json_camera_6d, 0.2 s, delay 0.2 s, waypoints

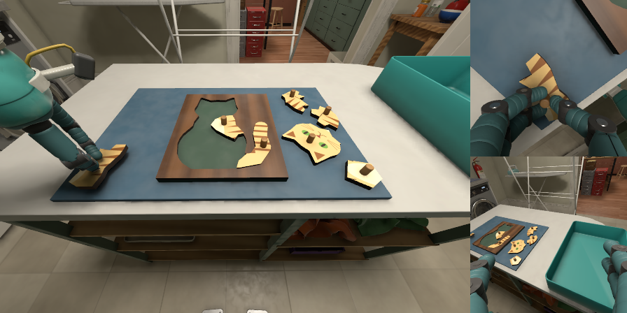R 500 -83 -49, -45 -34 83, 88 -32 34, 126, tips 0 -75 146, 12 74 147, -12 74 147. L -230 5 244, -2 63 77, 71 55 -44, 1, tips 0 9 146, 12 -10 147, -12 -9 147. Base. Head 0 50. Camera 240, 0 -64 -77
{"right": {"position": [0.500, -0.083, -0.049], "rotation": [-0.151, -0.884, -0.443, 0.882, -0.323, 0.344], "gripper": 0.126, "thumb": [0.000, -0.075, 0.146], "index": [0.012, 0.074, 0.147], "middle": [-0.012, 0.074, 0.147]}, "left": {"position": [-0.230, 0.005, 0.244], "rotation": [0.702, -0.544, 0.460, 0.712, 0.550, -0.436], "gripper": 0.001, "thumb": [0.000, 0.009, 0.146], "index": [0.012, -0.010, 0.147], "middle": [-0.012, -0.009, 0.147]}, "base": [0.000, 0.000, 0.000], "head": [-0.001, 0.873]}

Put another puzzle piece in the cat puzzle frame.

{"right": {"position": [0.499, -0.083, -0.049], "rotation": [-0.146, -0.884, -0.443, 0.881, -0.320, 0.348], "gripper": 0.126, "thumb": [0.000, -0.075, 0.146], "index": [0.012, 0.074, 0.147], "middle": [-0.012, 0.074, 0.147]}, "left": {"position": [-0.215, -0.025, 0.223], "rotation": [0.495, -0.662, 0.563, 0.869, 0.397, -0.296], "gripper": 0.001, "thumb": [0.000, 0.005, 0.145], "index": [0.012, -0.007, 0.146], "middle": [-0.012, -0.007, 0.146]}, "base": [0.000, 0.000, 0.000], "head": [-0.001, 0.873]}
